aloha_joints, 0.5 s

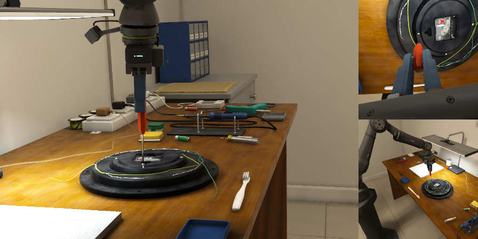R joints -38 41 76 -8 56 158, 524 364 174, 16 -2 -99, 89 -44 15, 15. Camera -368 753 326, 87 -46 -19, -48 -88 -5
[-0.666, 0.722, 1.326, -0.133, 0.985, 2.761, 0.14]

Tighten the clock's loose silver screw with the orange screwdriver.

[-0.668, 0.713, 1.329, -0.133, 0.989, 2.364, 0.06]
